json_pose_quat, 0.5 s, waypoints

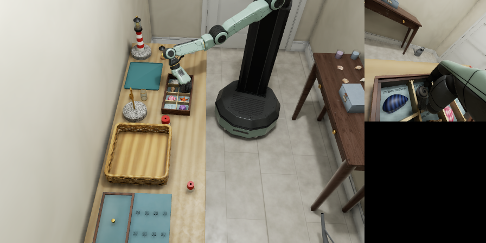R 599 -420 35, 1 2 -100, 53 85 2, 21, tips 20 29 149, 20 85 150, 8 52 82, -13 49 73. Base. Camera 1984 11 1522, -59 -19 -79, -31 95 0
{"arm": {"position": [0.599, -0.420, 0.035], "rotation": [0.004, 0.273, 0.962, 0.009], "gripper": 0.021, "thumb": [0.020, 0.029, 0.149], "index": [0.020, 0.085, 0.150], "middle": [0.008, 0.052, 0.082], "ring": [-0.013, 0.049, 0.073]}, "base": [0.000, 0.000, 0.000]}

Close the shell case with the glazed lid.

{"arm": {"position": [0.604, -0.423, 0.082], "gripper": 0.023, "thumb": [0.020, 0.027, 0.149], "index": [0.020, 0.086, 0.150], "middle": [0.008, 0.052, 0.087], "ring": [-0.013, 0.048, 0.078]}}
